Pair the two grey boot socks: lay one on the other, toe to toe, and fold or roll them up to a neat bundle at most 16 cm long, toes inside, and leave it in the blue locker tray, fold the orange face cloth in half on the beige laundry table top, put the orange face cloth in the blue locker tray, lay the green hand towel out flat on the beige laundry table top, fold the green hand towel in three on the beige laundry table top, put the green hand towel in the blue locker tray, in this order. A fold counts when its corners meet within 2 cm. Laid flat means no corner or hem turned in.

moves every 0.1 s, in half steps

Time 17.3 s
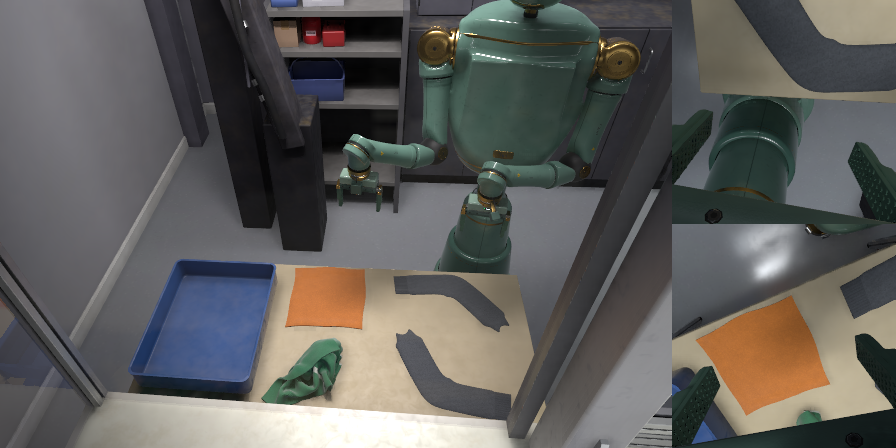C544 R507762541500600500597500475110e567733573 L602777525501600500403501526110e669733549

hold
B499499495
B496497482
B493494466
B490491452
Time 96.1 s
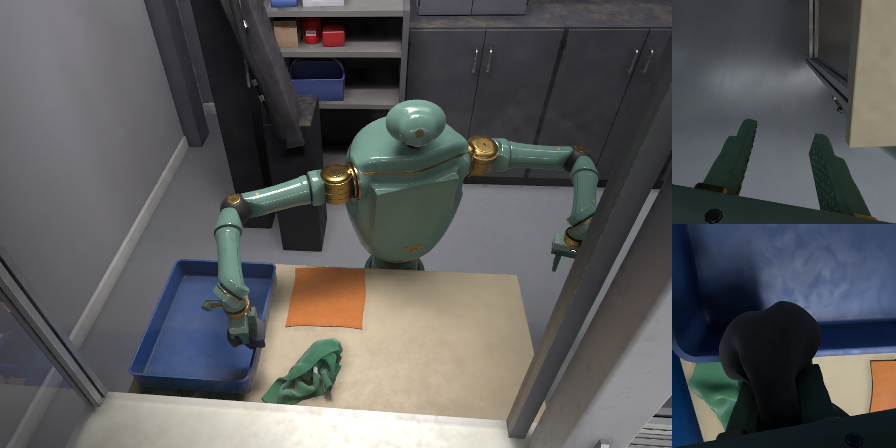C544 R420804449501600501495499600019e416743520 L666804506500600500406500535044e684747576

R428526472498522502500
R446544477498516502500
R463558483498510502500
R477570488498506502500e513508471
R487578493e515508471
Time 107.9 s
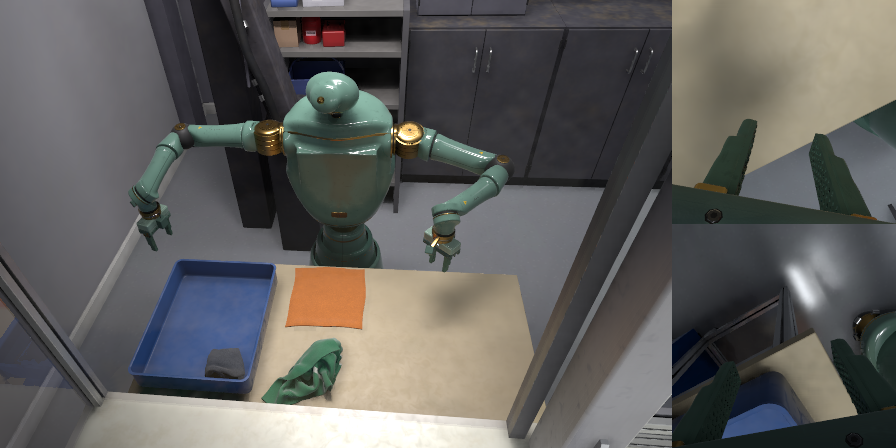C544 R336806551499600500537501593074e353743621 L569807518501600500435500576044e621749569

R603506493500492498497 L446504517500518500500
R605502493500492498500 L444502517500520500500
R605502493500492498497 L446500517500520500500
R603500493500492498500 L446500517500518502500
R603500493502492498497 L446502517500518502500
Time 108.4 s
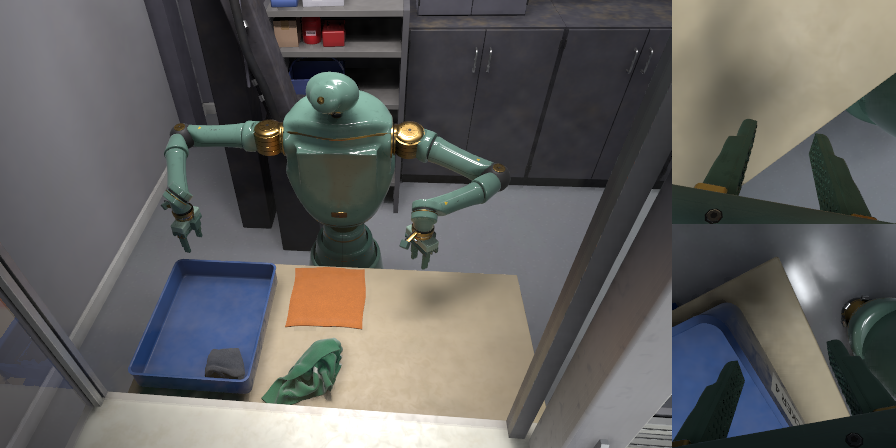C544 R365807549499600500530501595065e353742621 L554808523500600500450500587044e616752561

R605502491502490498500 L444502519502518500500
R601502491500490498497 L446500517502518500500
R603500493500492498500 L446500517500518500500
R601500495500492498497 L446500517500518500500
R601500493500492498500e506498430 L446500517500518500500
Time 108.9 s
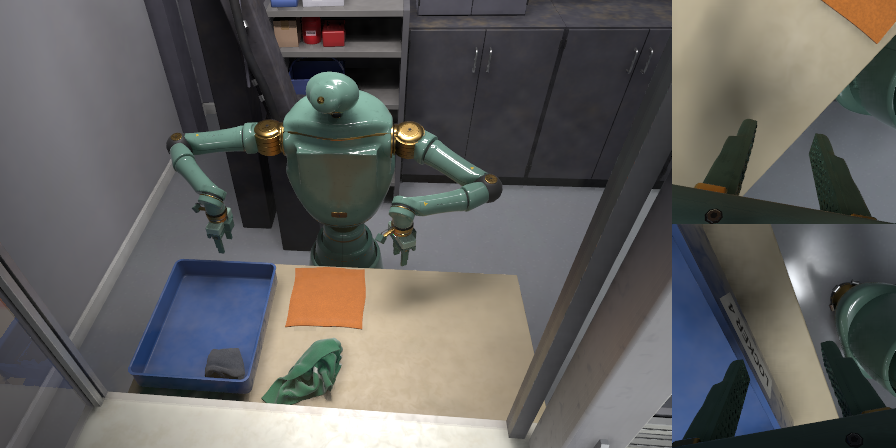C544 R393807546500600500522500598059e352744608 L539808527501600500466500594044e608754551

R601500491500492498496 L446500517500520502500
R601500491500492500500 L446502517500518502500
R603504493500492500497 L446504517500518500500
R599508493500492498500 L448508518500518500500
R599516493500492498497 L446514517500518500500
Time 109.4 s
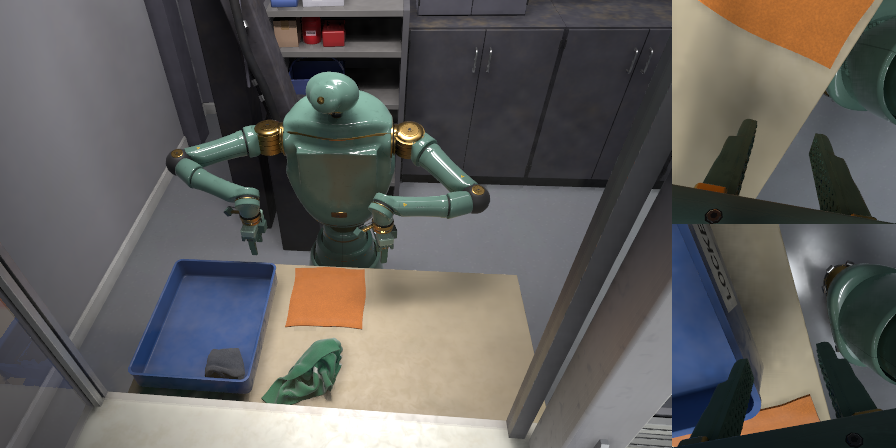C544 R421809543499600500514500599049e359744583 L524810532501600500483500599044e597757541

R595524492500492498500 L448524516500518500500
R591532494500492498500 L453532514500516502500
R591540494500492498500 L452542516500516502500
R589548494498494498495 L452548516500516502500
R585550491498494500500 L455550514500516500500
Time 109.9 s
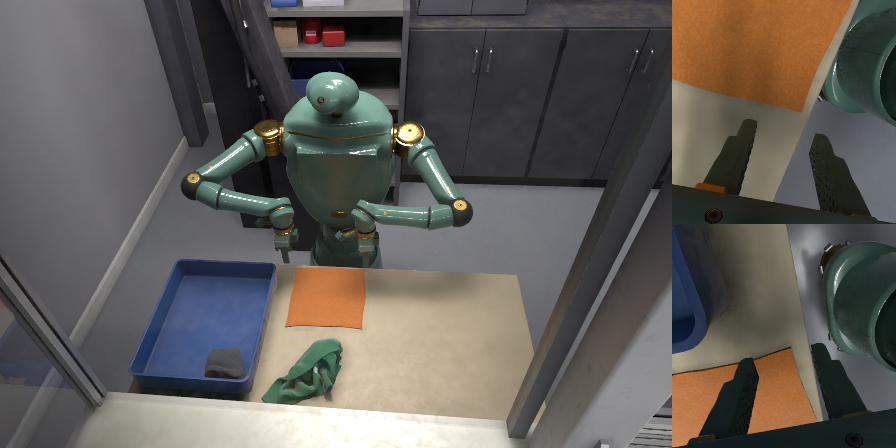C544 R446820541500600500508500600044e375750559 L511821536500600500499500600044e584765536

R581548493500494500500 L459548514500514500500
R551530496500496498500 L473530510500508502500
R516508497
R500500500
hold
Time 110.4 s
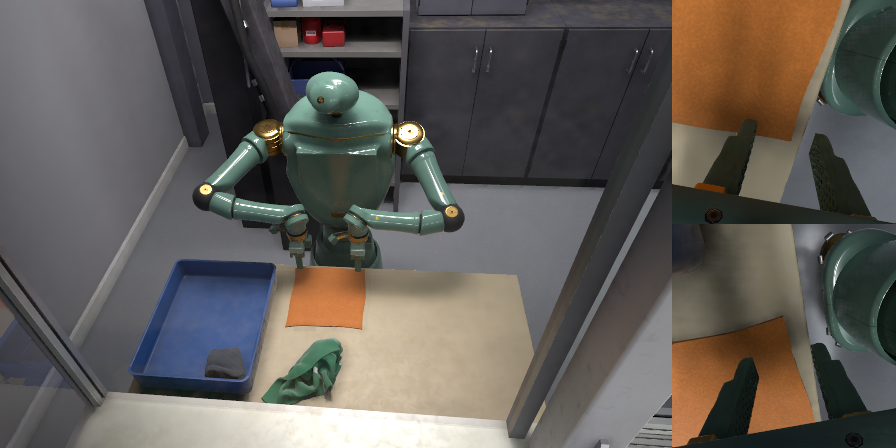C544 R455825540500600500505500600044e385755551 L506826538500600500505500600044e578771536

hold
hold
R500522498498498500500 L500520502
R498542496498496500500 L500542502500498500500e499536516
R498542496500496500500 L500544502500496500500
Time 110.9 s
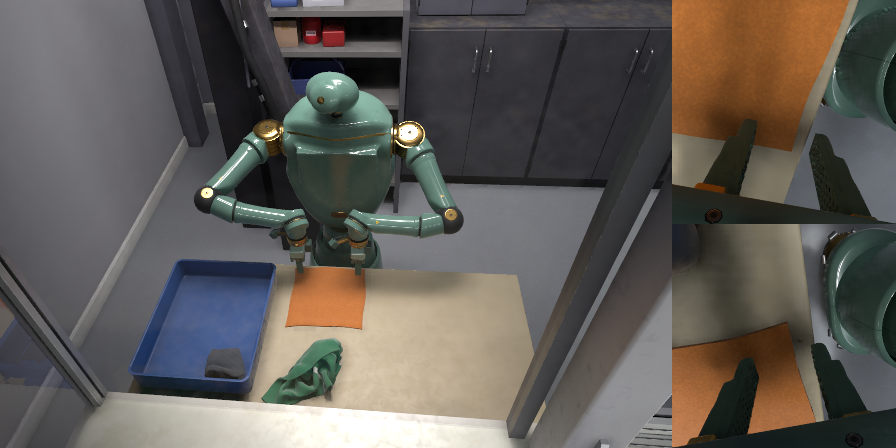C544 R454831540500600500503500600044e385759552 L506832538500600501504499600044e578775537

R500534498 L500534502
R500526500 L500526502
R500518500500500500491 L502518500498500500491
R498510496 L502510498
R499508494502500500491 L500510496502500500490
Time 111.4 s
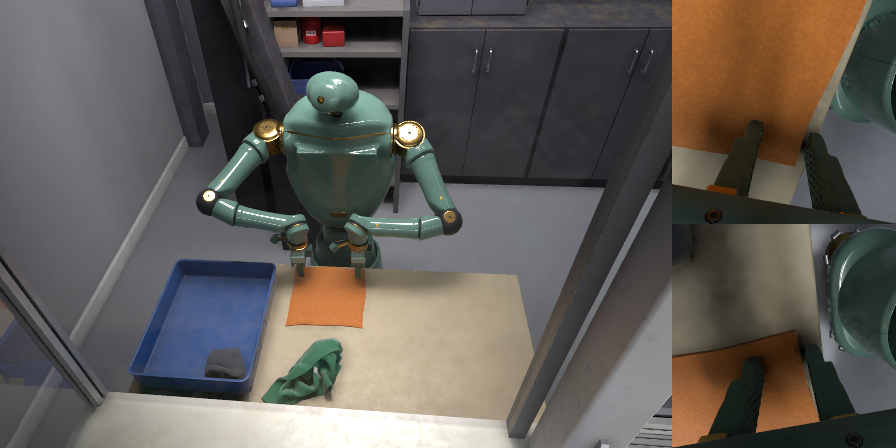C544 R455835538500600499503501600027e386762553 L506836537500600499503501600026e578778539

R499508492 L501510492
R499508494502500500490 L501510492502498500490
R499508490 L501510490502498498490
R499508492502500500492 L501510492502500498493
R499508490500500500492 L501510490502500500493
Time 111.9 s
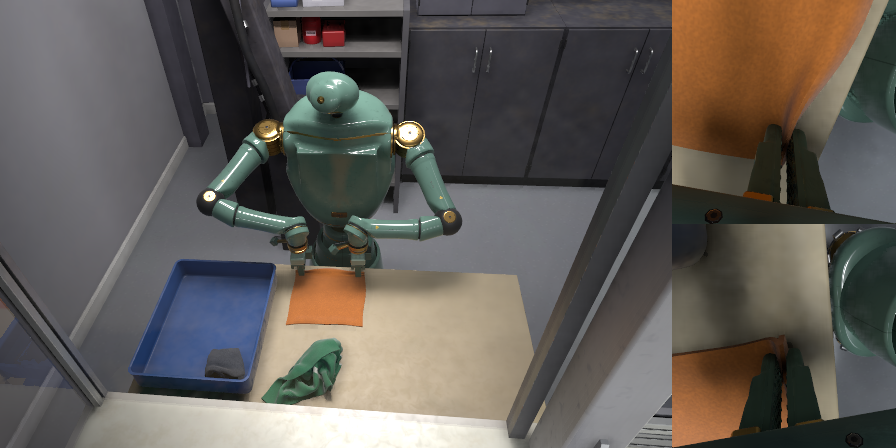C544 R455835536500600500502500600006e386762552 L506836535500600499502501600006e578778539

R499508492500500500495 L501510492
R499508490 L501510490
R499508490 L501510488
R499508492
hold
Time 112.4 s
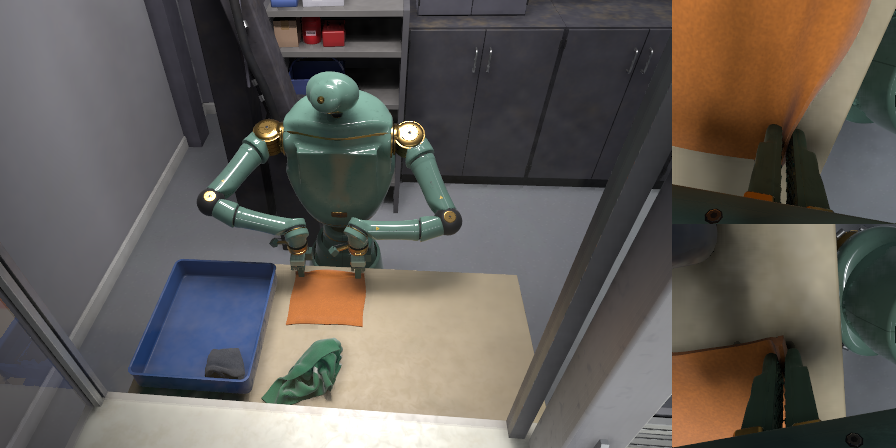C544 R455835535500600500503500600004e387762552 L506836534500600500502500600006e578778539

L502508496
hold
hold
hold
R496484476 L500484476
R494460453 L500460452
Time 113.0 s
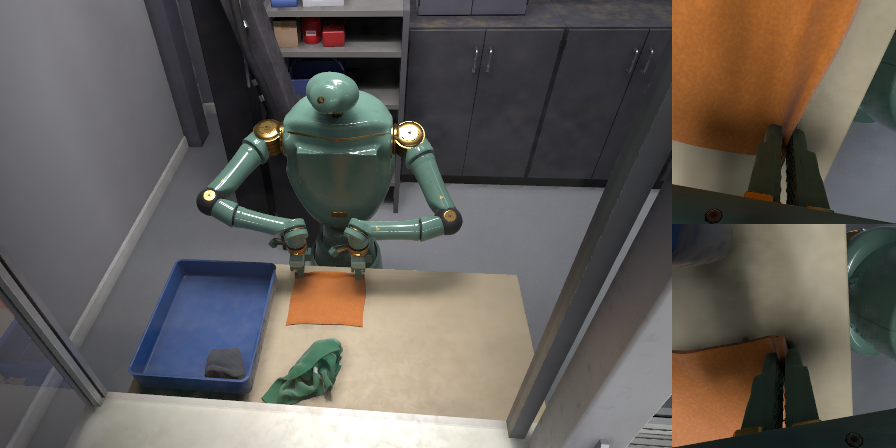C544 R454832531500600500503500600004e387761552 L506834530500600500502500600006e578776538

R493440437 L497442438
R494434433 L496432431
R494438429 L497436425
R493448421 L495446419
R493476415 L496476413e471490487
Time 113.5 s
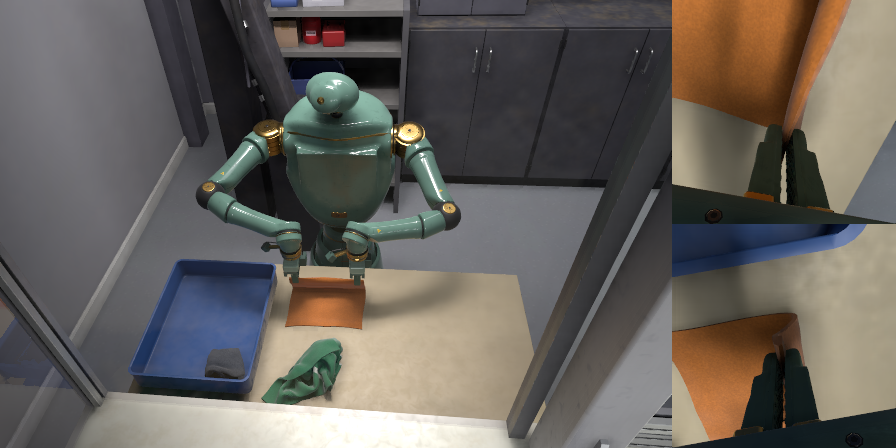C544 R452817511500600500503500600004e390751547 L504818509500600500502500600006e574765532

R494506413 L496504409
R493534421 L497534415
R494546431 L496546427
R496534459 L500532458
R497512488 L501512488
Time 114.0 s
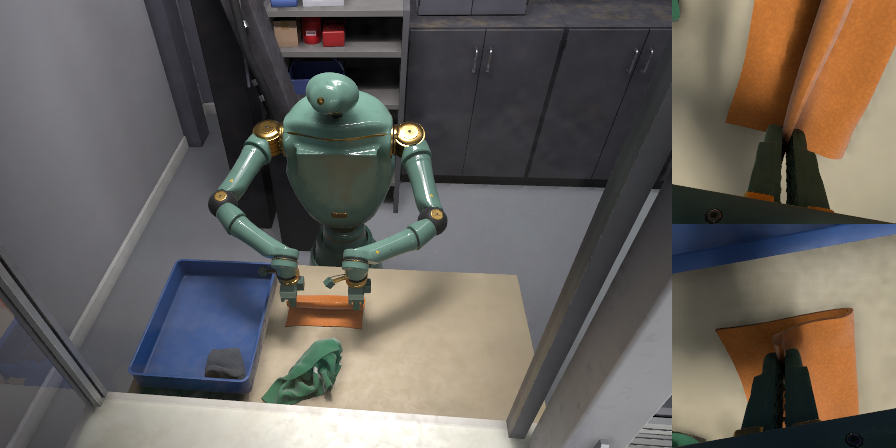C544 R451824494500600500503500600004e399756543 L503826491500600501502499600006e564769531

hold
L502500502
hold
hold
R499516486 L503514488
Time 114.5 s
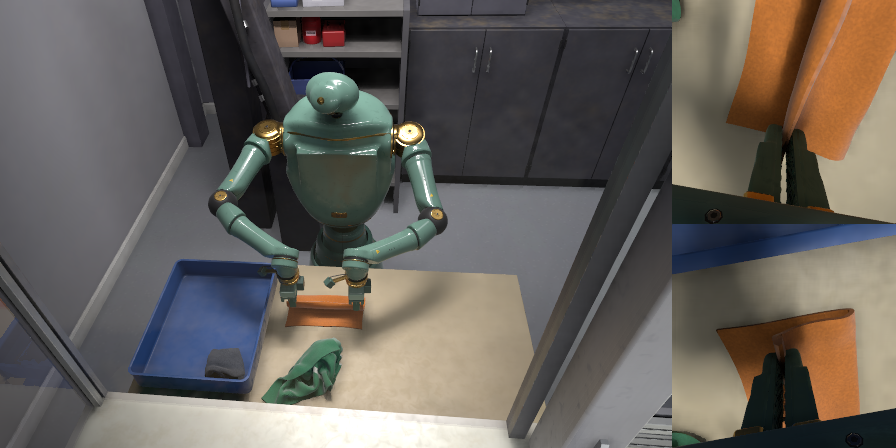C544 R451825494500600500503500600004e399757543 L503826491500600500502500600006e564769531

R500532472 L504530476
R501538466 L505538470
R501536468 L504536472
R500520482 L503520484
hold
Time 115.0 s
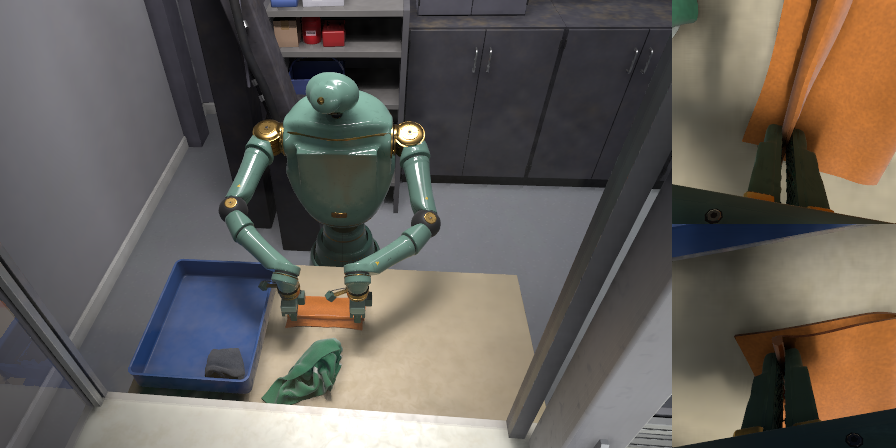C544 R451832487500600500503500600004e407762542 L504834485500600500502500600006e559772531

hold
R500500500
hold
R498500502500500500522 L502502500500500500520
R498500502
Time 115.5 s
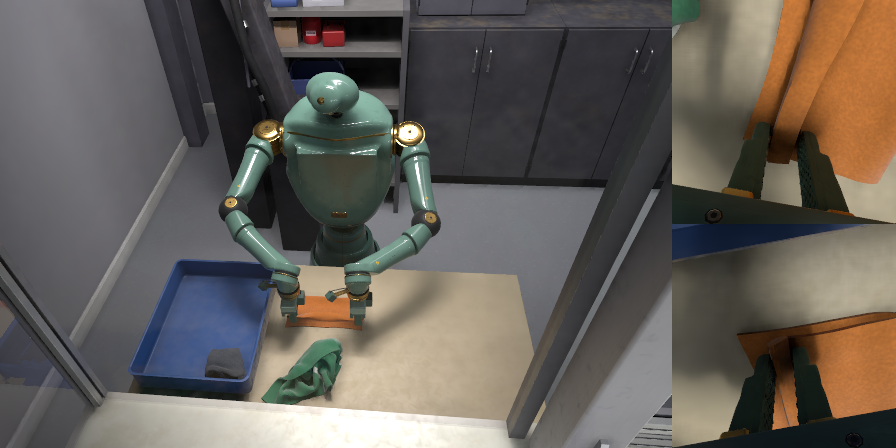C544 R451833487500600500503500600026e407762542 L504834485500600500502500600026e559772531

hold
L500498502
hold
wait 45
R500496500 L500496500
R501482492 L499484492
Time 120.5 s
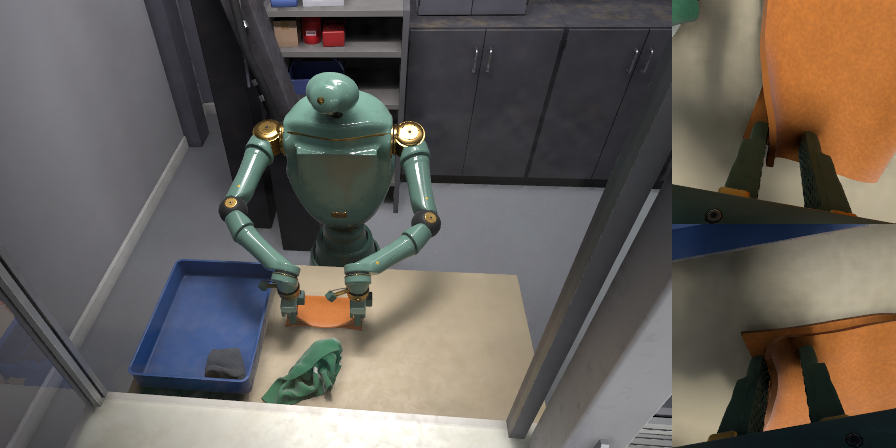C544 R451832487500600500503500600026e407762542 L504834485500600500502500600026e559772531

R499466484500500500518 L499466486500500500518
R497448484 L503446486
R495440490 L505438488
R496458496 L505458494
R498484498
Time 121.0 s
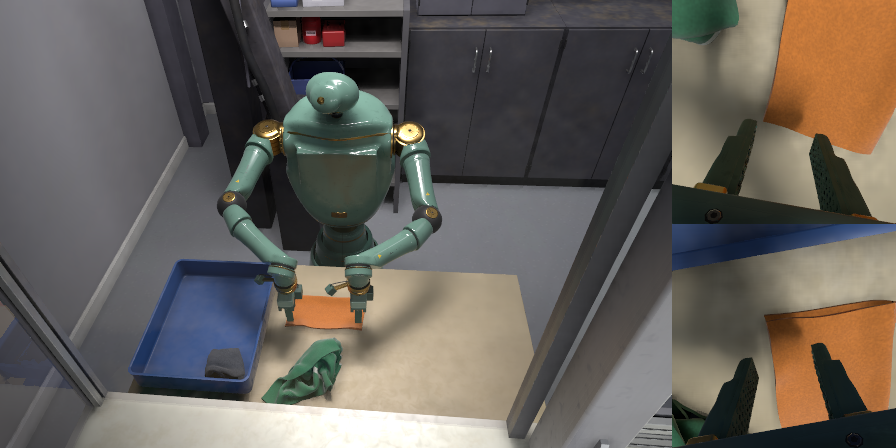C544 R450820483500600500503500600044e407756540 L505822481500600500502500600044e559766529

hold
hold
hold
hold
hold
R502526502506502501507 L492526497506502499507
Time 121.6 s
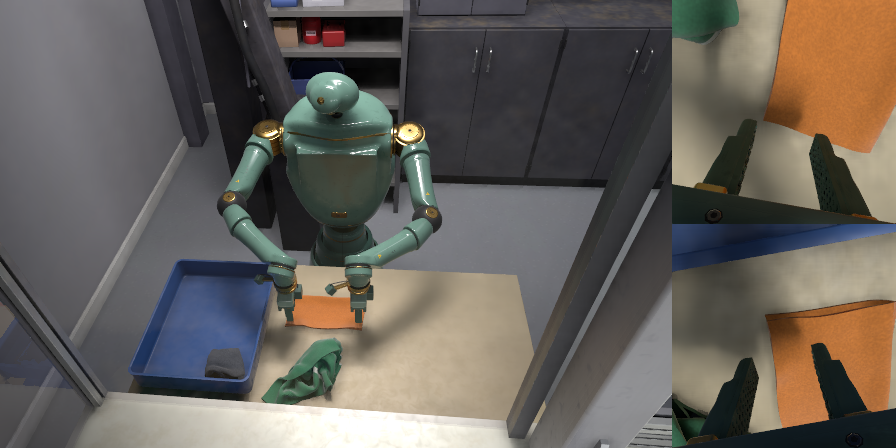C544 R450821483500600500503500600045e407756540 L505822481500600501502499600046e559766529

R502552502512504499514 L486552497512504499514
R502560502514504499500 L484560497514506499500
R502552502510504501500 L486552497510504501500
R502538502506502501500 L490538499506502501500
R502524502502500500488 L496524502502502500488
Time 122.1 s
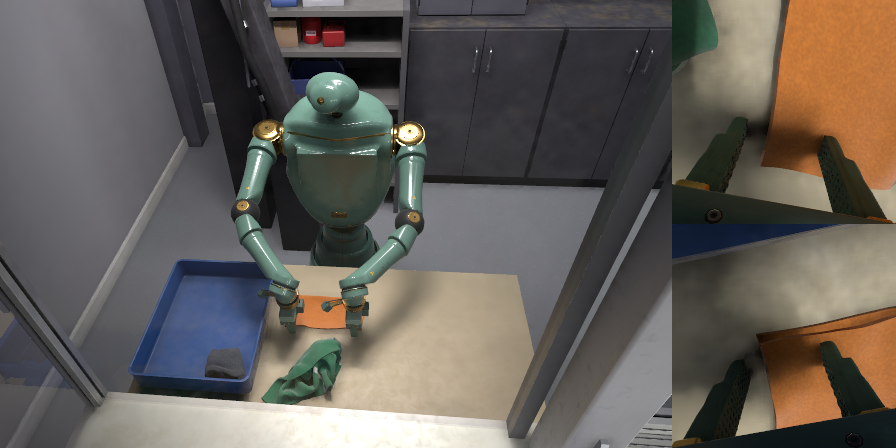C544 R451834483501599510506490599057e416763540 L501836480501599511506489599057e546770530

R501512508 L499512506
R501510512500500500487e488498501 L501506510500500500488
R501510516 L501506512
R501510516502500500490 L501508512500500500490
R501510516502500500490 L501506514500500500490
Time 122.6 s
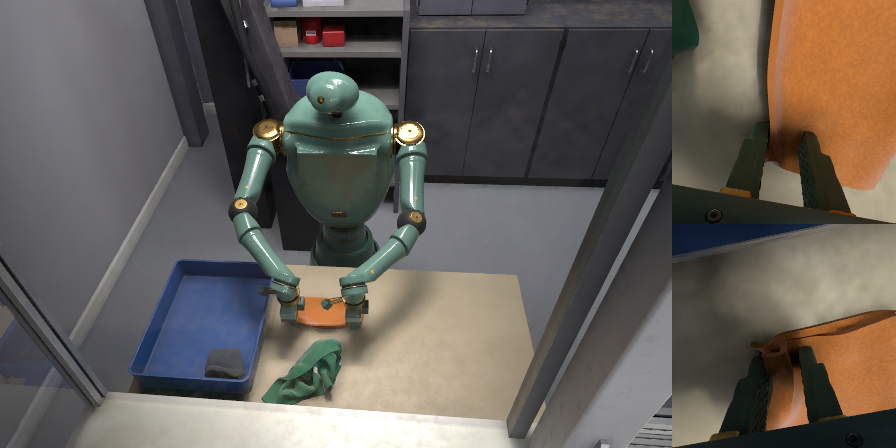C544 R451834486501599511506489599024e414763540 L501836483500599511506489599025e548771531

R499510514500500500490 L503508512500500500490
R499510516500500500490 L503508514500500500490
R499512514500500500492 L503508512500498498492
R499510514500500500492 L503508514500500498492
R499510514500500500494 L503508512500500500495
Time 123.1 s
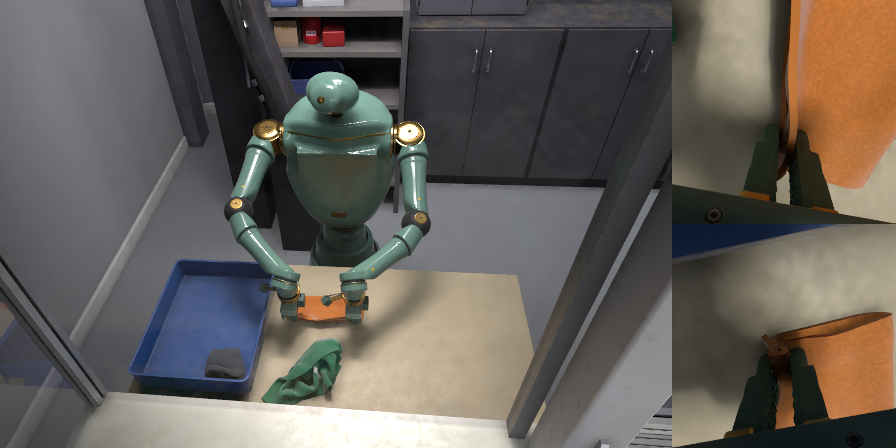C544 R451834489501599510506490599012e411762541 L501836486501599510506490599008e551772531

R499510510500500500494 L501508510500500500495
R499510506500500500494 L501508506
hold
hold
hold
hold
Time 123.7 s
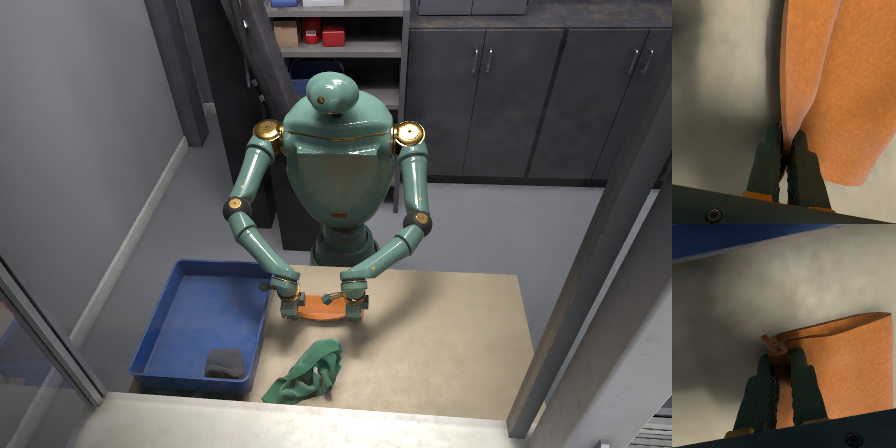C544 R451834489501599510506490599012e410762541 L501836487500599510506490599008e553773531

R498488520 L504488518
R501466536 L505464535498500500500
R500444546494500501500 L504444545494500499500
R502434550490500501500 L504434551490500499500
R500426548490500501500 L504426549488500501500
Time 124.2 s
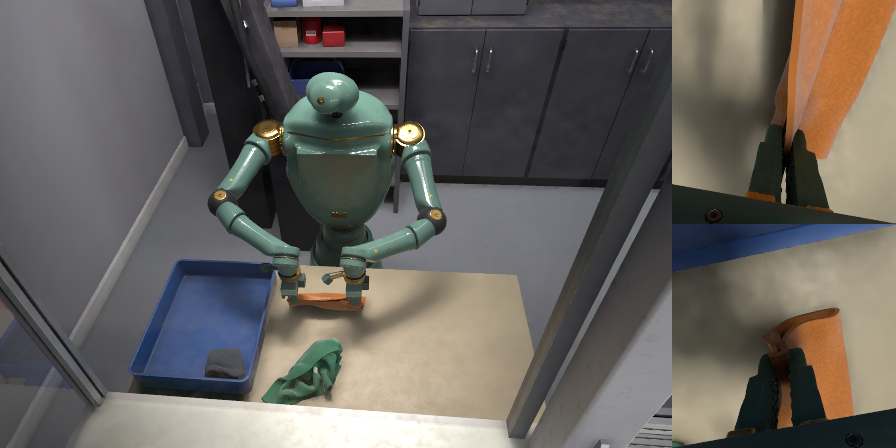C544 R452822499501600504506496600010e399756543 L502823497500600504506496600006e563769531

R500422540492500501500 L504424541490500501490
R500414528494500501500 L504416528
R498412518 L502412518
R499408512 L501408512500500498500
R499406510 L501408510
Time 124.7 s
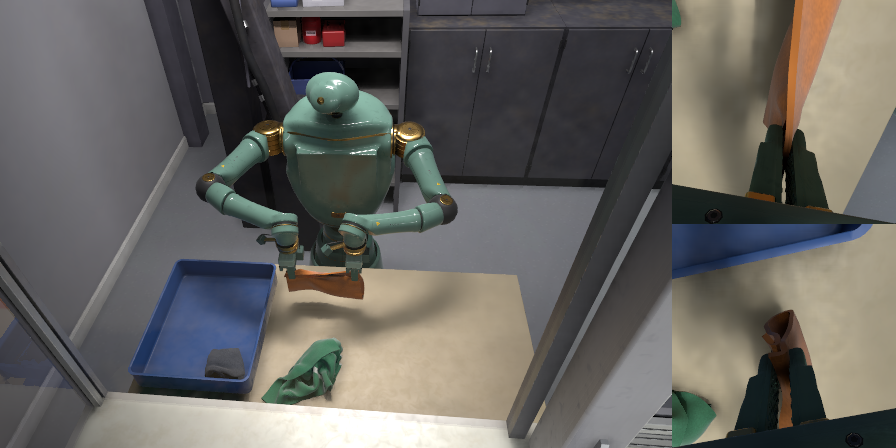C544 R452798505500600500506500600010e392742545 L503800502500600500506500600005e570755528

R499406508 L501406510
R499414508 L501412510
R499446506 L501446506
L502482502
R500498500
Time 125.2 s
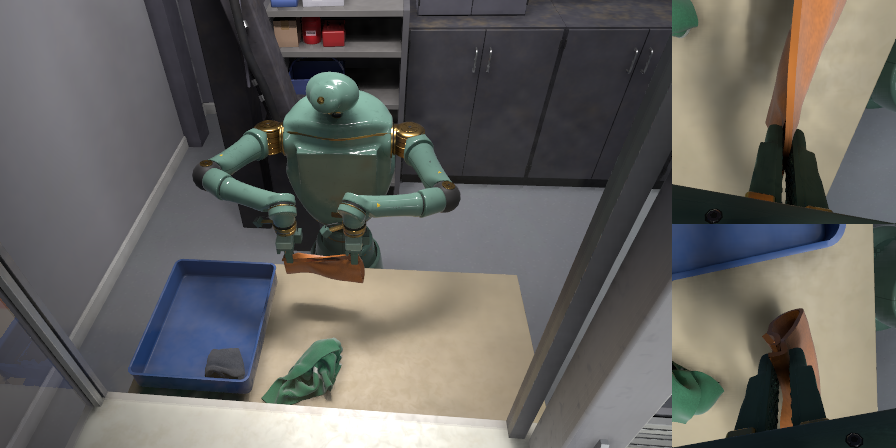C544 R452784506500600500506500600010e392731546 L503785503500600500506500600005e570742527

hold
hold
R500500502
hold
hold
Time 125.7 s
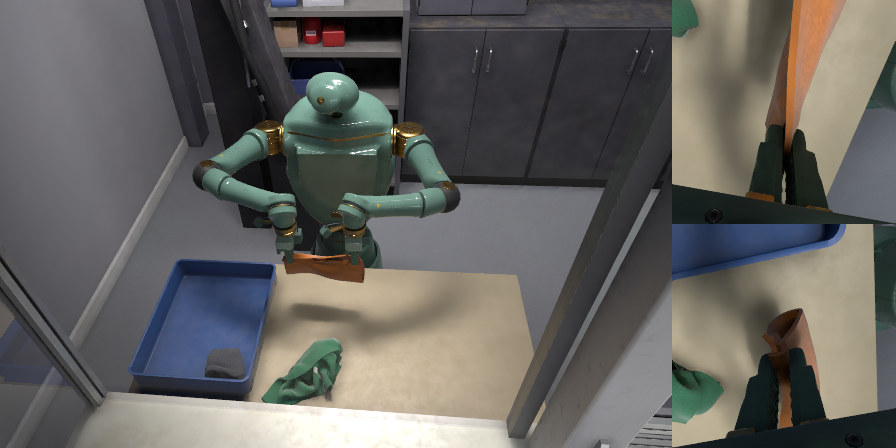C544 R452784506500600500506500600010e392731546 L503785503500600500506500600005e570742527

hold
hold
hold
hold
hold
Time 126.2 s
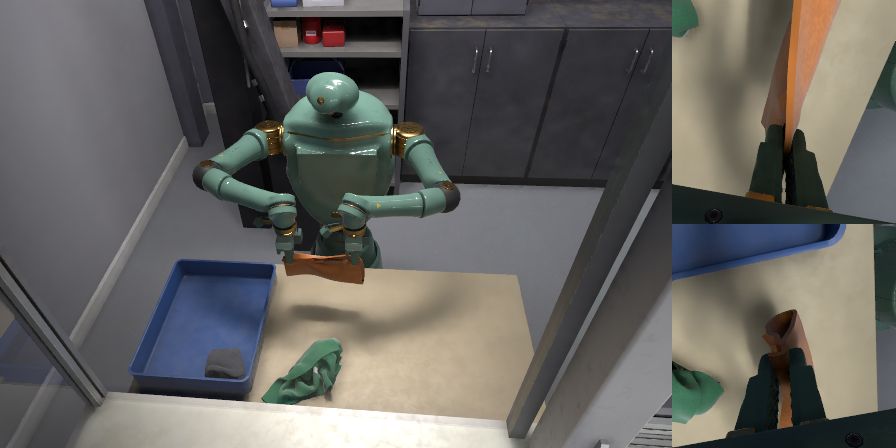C544 R452784506500600500506500600010e392731546 L503785503500600500506500600005e570742527

hold
hold
hold
hold
hold
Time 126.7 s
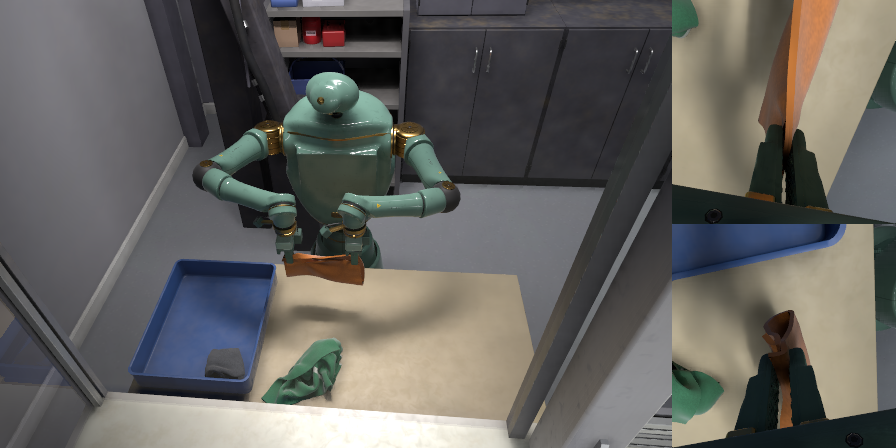C544 R452784506500600500506500600010e392731546 L503785503500600500506500600005e570742527

hold
hold
hold
hold
hold
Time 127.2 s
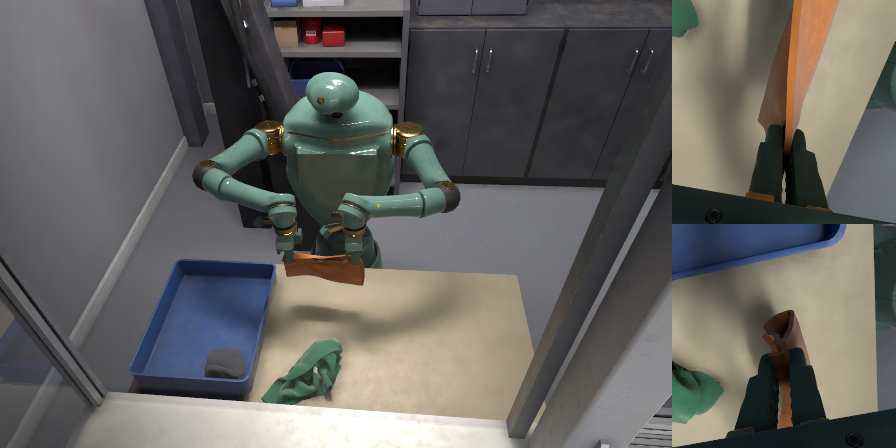C544 R452784506500600500506500600010e392731546 L503785503500600500506500600005e570742527

hold
hold
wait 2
B500499500
B502496499
B505493498
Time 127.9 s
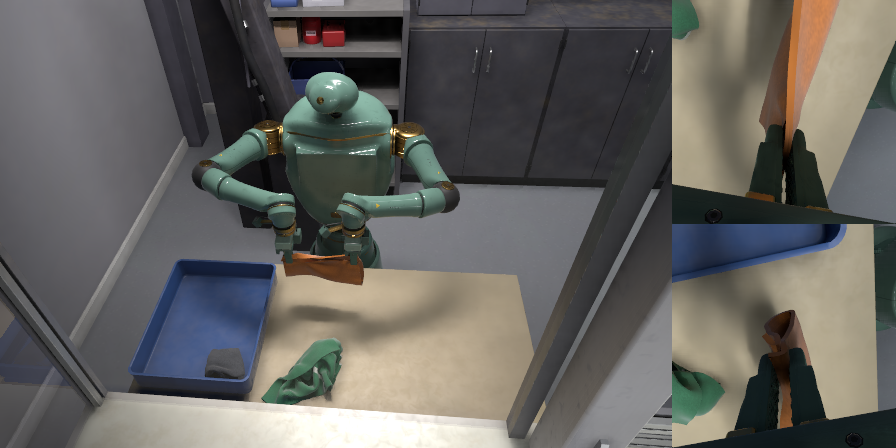C544 R451784506500600500507500600010e391731546 L502785503500600500506500600005e569742527

B508489498
B511485497
B513482496
B515479495
B517476495
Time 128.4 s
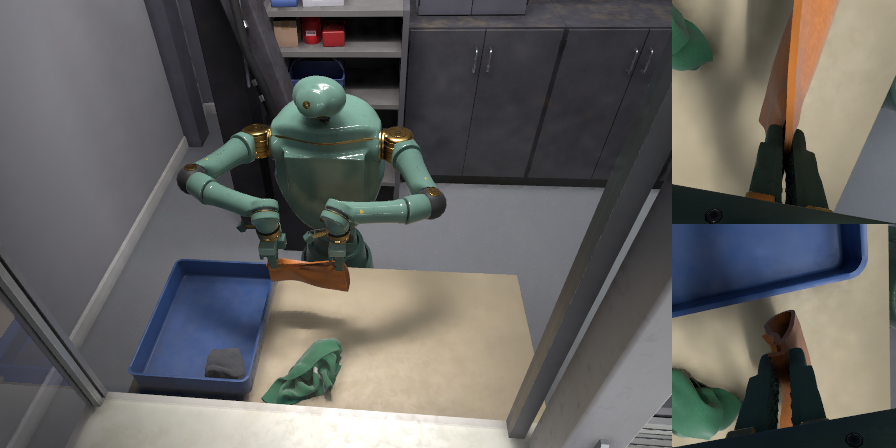C544 R439784500500600500508500600010e381731542 L489785497500600500508500600005e558742520

B519474494
B520472494
B521470494
B522469493
B523469493
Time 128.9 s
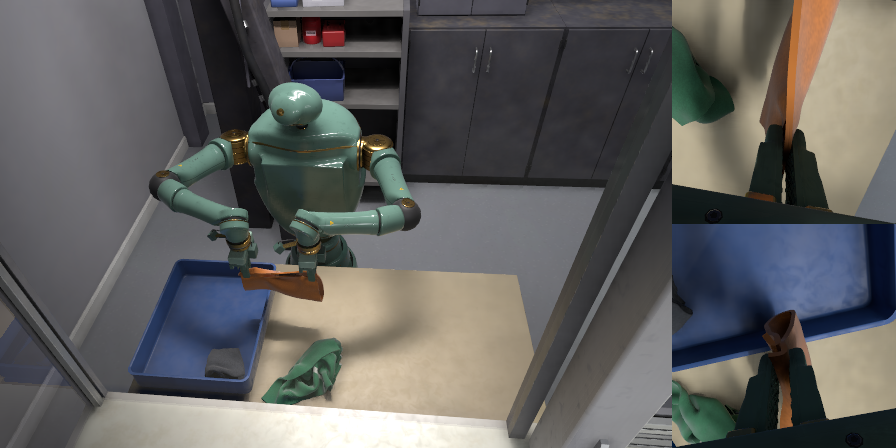C544 R418784492500600500510500599010e362731535 L469785487500600500510500600005e539742509

B523469493
B522468493
B521469494
B521471494
B520473494
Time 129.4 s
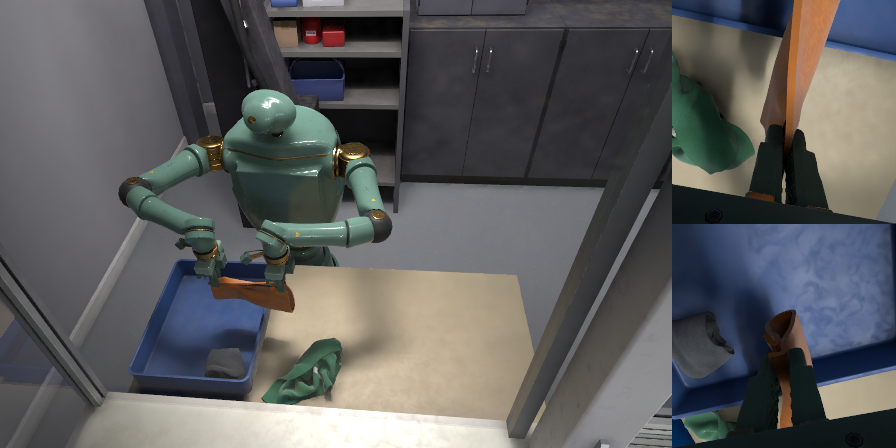C544 R397784483500600500513500599010e342731528 L447785477500600500512500599005e518742497

B518474494
B517477495
B514480496
B512483496
B510487497
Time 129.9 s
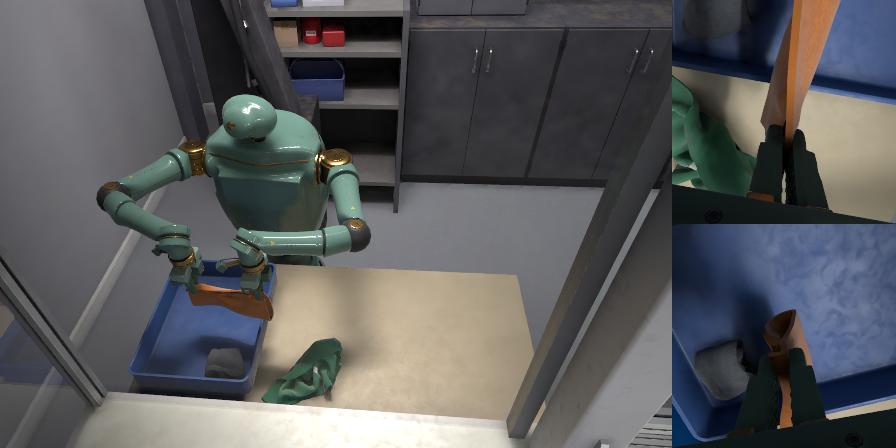C544 R383784478500600500515500599010e327731523 L433785471500600500514500599005e503742489

B507490498
B504494499
hold
hold
hold
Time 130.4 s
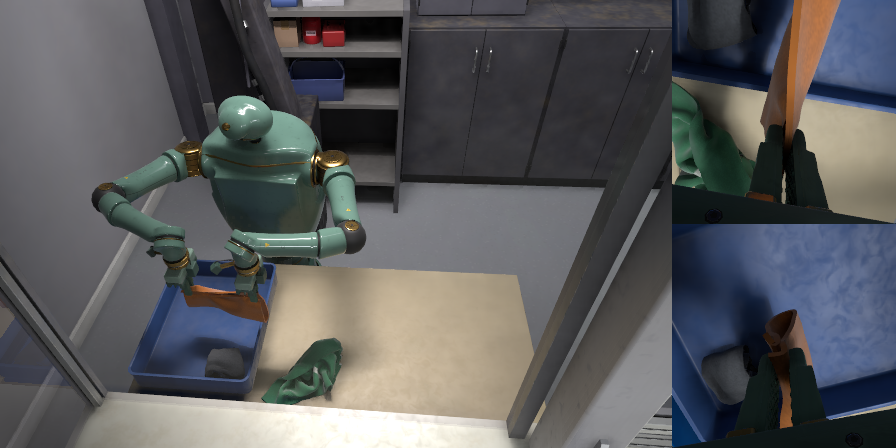C544 R380784477500600500515500599010e324731522 L430785469500600500514500599005e499742488

hold
hold
hold
hold
hold
